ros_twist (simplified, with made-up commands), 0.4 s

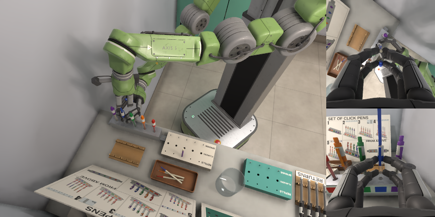R 637 -74 85, 82 58 -1, 58 -82 0, 7, tips 19 -11 146, 18 12 146, -18 11 146, -18 -11 146. L 624 -64 213, 12 -12 -99, -42 -91 6, 4, tips 19 10 147, 18 -10 147, -18 -11 147, -18 12 147. Base. Camera 745 354 833, -29 -42 -86, -80 59 -2

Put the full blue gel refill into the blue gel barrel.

right_twist: {linear: {x: 0.000, y: 0.000, z: 0.000}, angular: {x: 0.00, y: 0.00, z: 0.00}}
right_gripper: {position: 0.000}
right_thumb: {thumb_x: 0.000, thumb_y: 0.000, thumb_z: 0.000}
right_index: {index_x: 0.000, index_y: 0.000, index_z: 0.000}
right_middle: {middle_x: 0.000, middle_y: 0.000, middle_z: 0.000}
right_ring: {ring_x: 0.000, ring_y: 0.000, ring_z: 0.000}
left_twist: {linear: {x: 0.000, y: 0.001, z: -0.084}, angular: {x: 0.00, y: 0.01, z: 0.00}}
left_gripper: {position: 0.001}
left_thumb: {thumb_x: 0.000, thumb_y: 0.000, thumb_z: 0.000}
left_index: {index_x: 0.000, index_y: 0.000, index_z: 0.000}
left_middle: {middle_x: 0.000, middle_y: 0.000, middle_z: 0.000}
left_ring: {ring_x: 0.000, ring_y: 0.000, ring_z: 0.000}
cmd_vel: {linear: {x: 0.000, y: 0.000}, angular: {z: 0.000}}
